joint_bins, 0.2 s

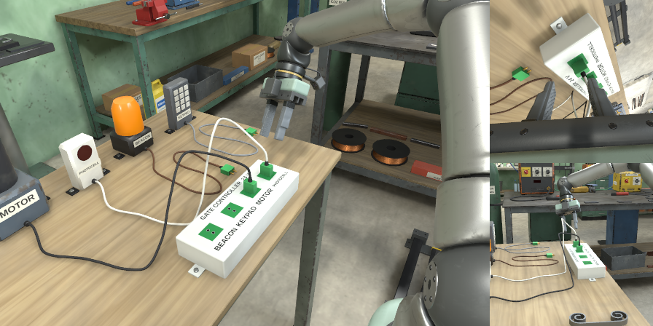R joints 75 52 49 79 -8 83 -92, 458 -311 126, -2 57 -82, -89 36 28, 43. Torso joints 497. Base. Camera 120 324 535, 45 -69 -56, -84 -54 -2

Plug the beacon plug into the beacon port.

113 122 118 120 123 129 155 99 128 128 128 128
